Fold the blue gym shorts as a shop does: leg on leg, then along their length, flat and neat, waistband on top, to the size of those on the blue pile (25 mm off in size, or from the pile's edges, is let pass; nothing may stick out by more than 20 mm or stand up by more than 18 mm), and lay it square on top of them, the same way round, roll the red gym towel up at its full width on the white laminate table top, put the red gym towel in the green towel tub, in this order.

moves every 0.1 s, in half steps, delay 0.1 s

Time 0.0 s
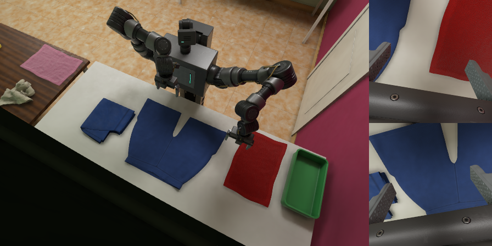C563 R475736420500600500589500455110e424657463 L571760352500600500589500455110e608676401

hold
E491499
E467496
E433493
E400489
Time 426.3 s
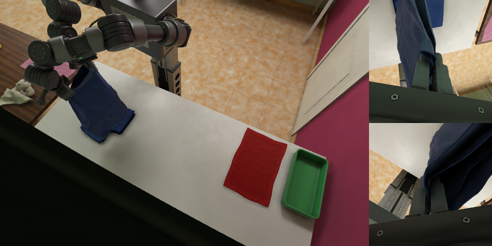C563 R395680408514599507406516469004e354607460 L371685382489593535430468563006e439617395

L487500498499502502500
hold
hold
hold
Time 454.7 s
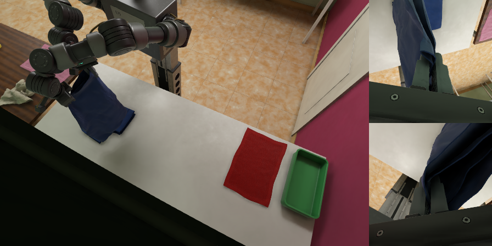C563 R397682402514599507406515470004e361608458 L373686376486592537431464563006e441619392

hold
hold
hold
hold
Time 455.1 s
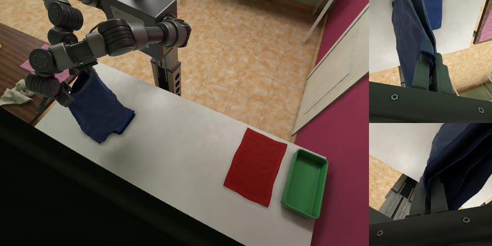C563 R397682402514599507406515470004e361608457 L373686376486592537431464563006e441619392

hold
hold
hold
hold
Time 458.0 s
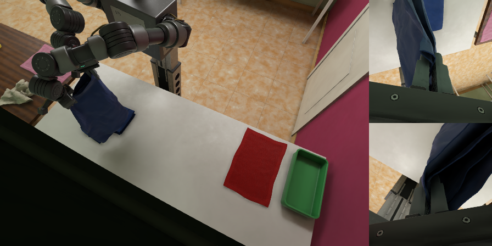C563 R398686402513599507406515470004e360610456 L373690375486592537431464563006e442621389

R498520503 L496520502
R495522504 L492522504499502502500
R493522507500502500500 L490524508
R489522509 L487524508
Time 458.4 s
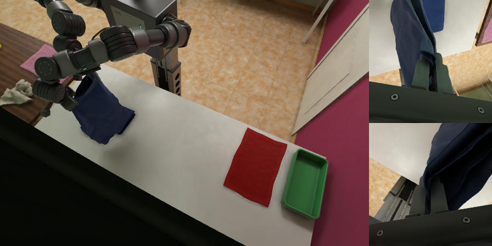C563 R397690402514599507406515470004e358613455 L373695376486592537432464564006e441624388

R488522511500504500500 L486522510497502501500
R489522512 L485520511
R489522512499502502500 L487520513
R492522512 L487522513
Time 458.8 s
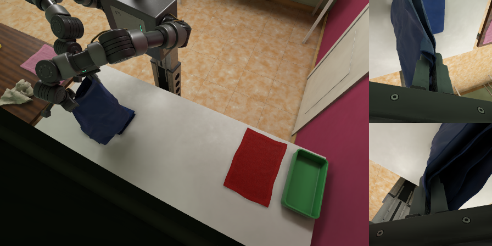C563 R395695404514599507405515472004e353615455 L370699378487592537432465564006e439626388

R494522513499502502500 L489522512
R495522511499502502500 L490522510
R494524513499502502500 L491522513497502501500
R493522514499502502500 L490524515
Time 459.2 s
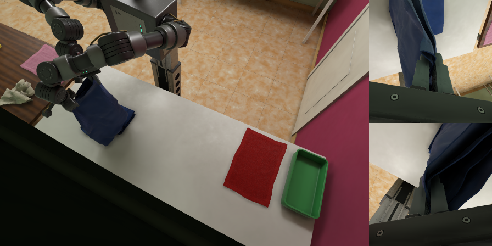C563 R393699406513599506405514472004e350617455 L368703380487592537432464565006e438628388

R493522517499502502500 L490522515
R493522517499502502500 L491520516
R495520518499502502500 L491518516497500501500
R495518518 L493516514
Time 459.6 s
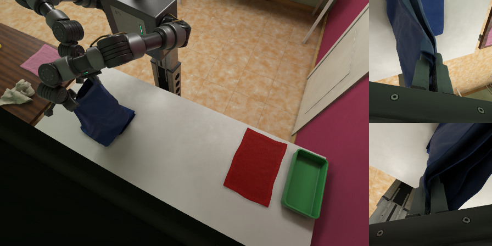C563 R392704409512599505405513473004e345620455 L366708384487592536433465565006e437631388

R493516517499502502500 L491512516
R492516519498502503500 L491510516
R491514520498500503500 L490506515496498502500
R490512522498496503500 L490504518496496502500
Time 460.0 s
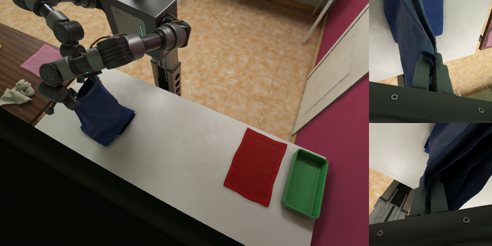C563 R390707412511599504404512473004e343621456 L365710386487593536433466566006e436632388

R490510522496494502500 L490502518494494501500
R490510525496494502500 L493502517494492501500
R489508524498496503500 L492502519496492502500
R488508525498496503500 L490502518496494502500
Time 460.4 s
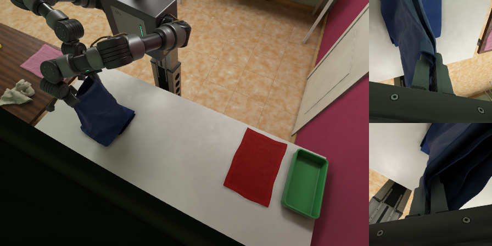C563 R388709417510600502405510469003e338621458 L363711390485594532430467563006e437632387

R488508525498494503500e487492513 L492500519496494499500
R486508527496494502500 L492500519496492499500
R485508529498496503500 L491500520496492502500
R484508530498496503500 L491500520496494502500
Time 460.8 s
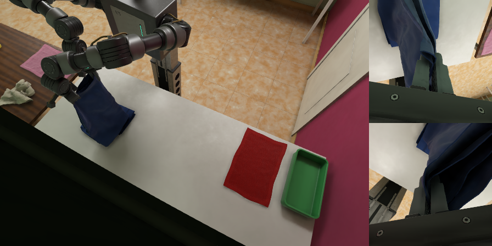C563 R385711421508600500406508465003e336620460 L362712394484594530427469561006e436631388

R484508530498494503500 L490498522494494501500
R483508532496494502500 L489498524494492501500
R481508535496494502500 L488498528494492501500
R480508537498496503500 L487498530494492501500
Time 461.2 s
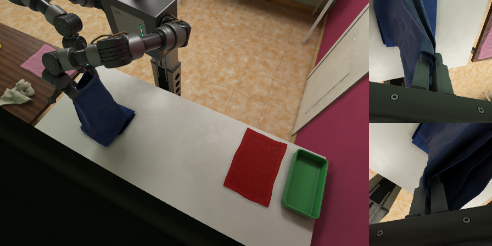C563 R382712427506600499408505462004e332620464 L360712398482595526425470559006e436631388

R480508537498496503500 L486498531496492499500
R480506537498494503500 L487498530496492499500
R482504534498494503500 L488498525494492501500
R482504529498494503500 L489498524494492501500
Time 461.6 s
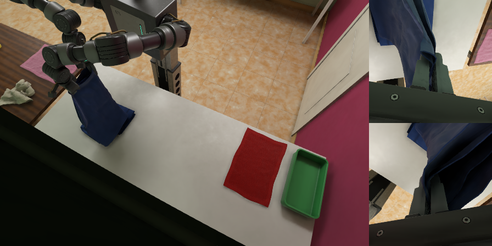C563 R378714434505600497409503458003e327620468 L357712405481596523422471555006e434631390

R486504524 L488498521
R487502523499498502500 L489498519499496502500
R488500521 L490498515498498503500
R489500517498500503500e495492514 L493498514498498503500
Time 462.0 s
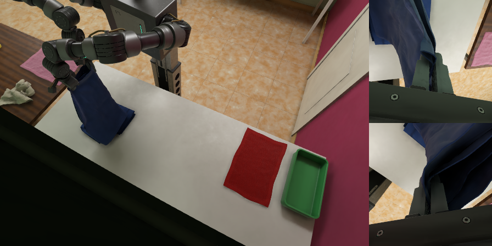C563 R374714440504600495411501455004e323620472 L354712410479596520420472553006e432631392

R490502515498500503500e497492512 L492496512
R493500514499498502500e496496509 L493496510499498502500
R496500509e495498507 L495496507499498502500
hold
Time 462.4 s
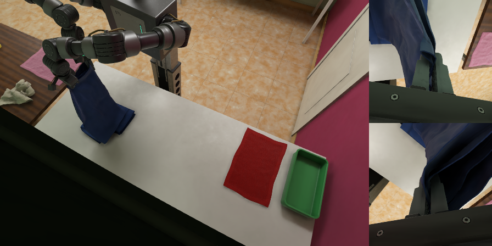C563 R373714442503600494411500454004e322619474 L353712412478596519420471552006e431631393

hold
hold
hold
hold
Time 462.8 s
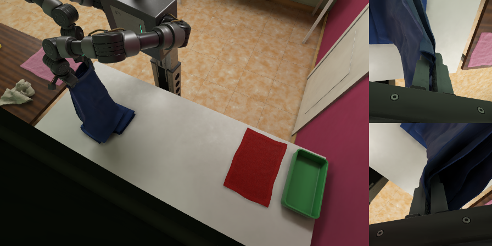C563 R372715443503600495411500454004e322619474 L353712412478596519420471552006e431631393

hold
hold
hold
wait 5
R501500503 L496498502500498500500
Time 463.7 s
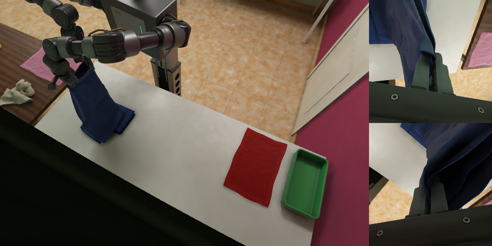C563 R372714443503600494411500454004e322619474 L353712412478596519420471552006e431631393

R499500504500498500500 L494498505499496502500
R498500506500496500500 L492498509499494502500
R498500506499494502500 L490498508499494502500
R497500505499494502500 L489500509500494500500
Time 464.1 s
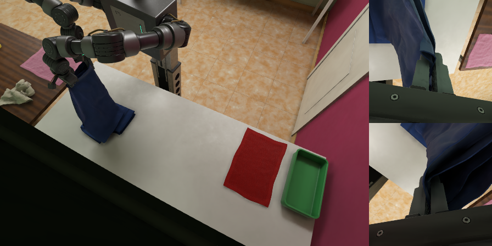C563 R372714444503600494413500452003e321619475 L351712414476595518418470550006e430631394

R495502507500494500500 L490500508500494500500
R494502508500496500500 L490500508502494501500
R494502508500496500500 L490498508501494503500
R494500508500496500500 L489498509499494502500
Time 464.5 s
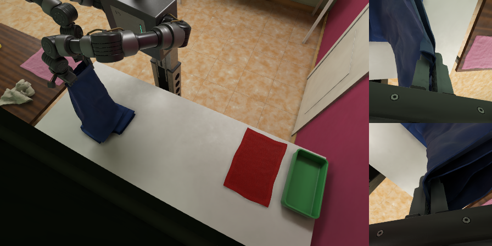C563 R371715445503600494414500449003e320619476 L349712415475595518417470546006e428632395

R494500508500494500500 L490500510499494502500
R493502510500494500500 L489500509
R492502509500494500500 L490500508499496502500
R492504509 L488502507501496503500
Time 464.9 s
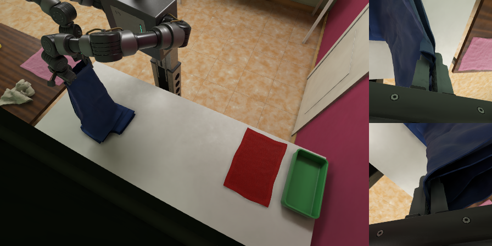C563 R369715446503600494416500446003e318620478 L347712417474595517416469544006e427632396

R490508510 L489508509
R489514512 L489512509502498504500
R487520513 L487516508501500506500
R484524513501500503500 L488522507501500506500e493512500
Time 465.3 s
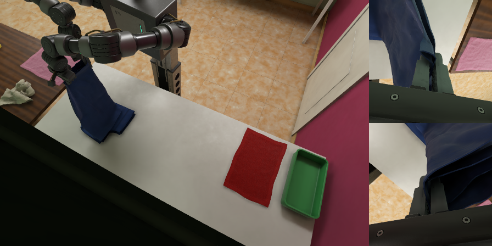C563 R367717448503600494416500445003e316622480 L345714419472594518416467543006e425635396

R484528513 L487526508502500504500
R483530515 L489528509502498504500
R483532515 L489530509501498506500
R481534514 L487530508501500506500
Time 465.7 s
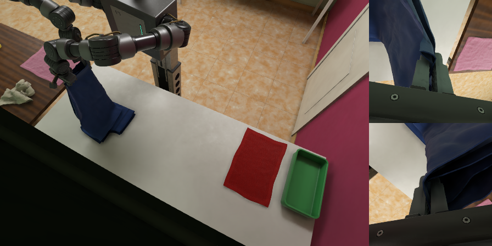C563 R363723451502600495416499445003e312627480 L342720421470593519417464542006e424639396

R481534514 L487530508
R481532514502500501500 L488528507502500504500
R483530515e489522502 L490528508
R481530514e491520503 L489526509501498506500
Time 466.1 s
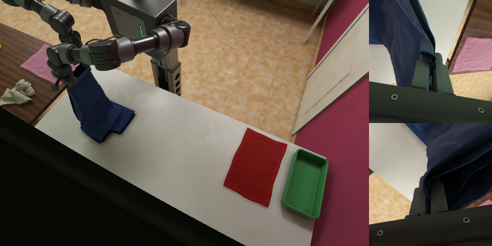C563 R359730454502600495416499445003e309632481 L340726423468592521418462542006e422644396

R482528512501500503500 L489526509
R481530514 L486526510502500504500
R480530515501500503500 L484526509
R477530516 L483524510502500504500
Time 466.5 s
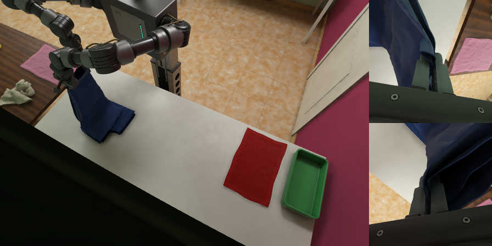C563 R355736456501600496417499445003e306637482 L337732425466591522418459541006e420649397

R478528514 L483524510
R480528515501500503500 L486526510499500504500
R482528512 L488524507499500504500
R485528511 L491524506502498504500
